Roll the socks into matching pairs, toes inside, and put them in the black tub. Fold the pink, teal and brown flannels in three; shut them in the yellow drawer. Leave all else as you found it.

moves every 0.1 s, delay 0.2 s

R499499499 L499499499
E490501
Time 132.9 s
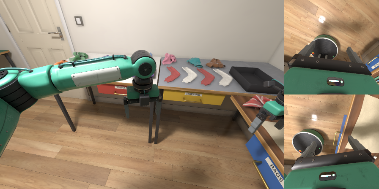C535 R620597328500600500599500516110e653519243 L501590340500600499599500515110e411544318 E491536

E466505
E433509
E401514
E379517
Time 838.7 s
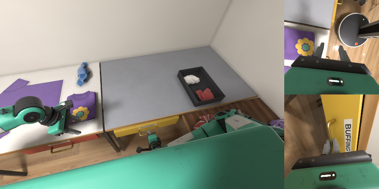C554 R511701319481560578485420558010e600627305 L427640305533594509524501403051e341570239 E488554

R499496509
R499496511
R499496511503501501500
R499496511
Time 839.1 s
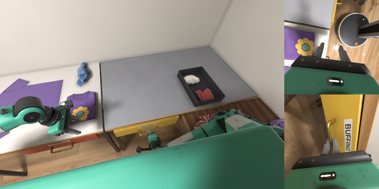C554 R511701319481559578485419557010e600627306 L427640305533594509524501403051e341570239 E488554

R499496511
R499496511
R499496510503501501500
R499496509
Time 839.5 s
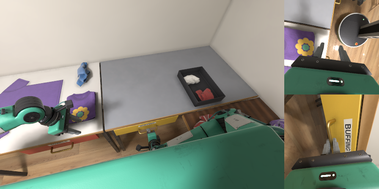C554 R511701322481559579486419557010e600627306 L427640305533594509524501403051e341570239 E488554

R500496508
R500496507
R500496507
R500496507
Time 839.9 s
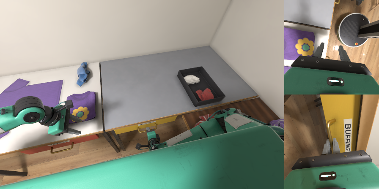C554 R510701324481558579486418556010e600627307 L427640305533594509524501403051e341570239 E488554

R500496507
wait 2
R500496508
R499496509
hold
R499496510
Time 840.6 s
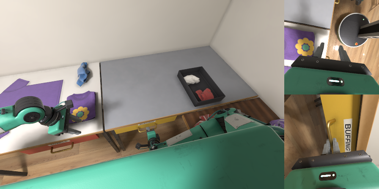C554 R510701324481558579486418556010e600627307 L427640305533594509524501403051e341570239 E488554

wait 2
R500496506
R501496502502501501510
R501496501502501501505
R501498499501501501511
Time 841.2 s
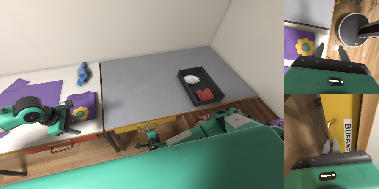C554 R510701324481558579486418556010e600627307 L427640305533594509524501403051e341570239 E488554

hold
R501498498500500500500
hold
R501499499
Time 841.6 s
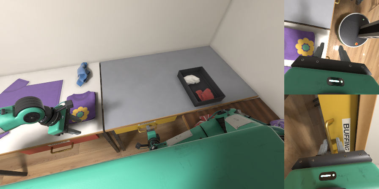C554 R510700324481557580487418555030e600627306 L427640305533594509524501403051e341570239 E488554

R502497495e500499502
R503494489e502499501
R505490482499500500500e505499497
R506487478499500500503e507500495
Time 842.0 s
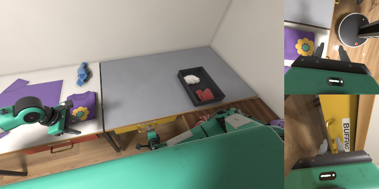C554 R511699323481557580487418555030e600627306 L427640305533594509524501403051e341570239 E488554

R507485479e507500496
R506485483499500500503e506499497
R505485488495500499500
R506485492492500498503
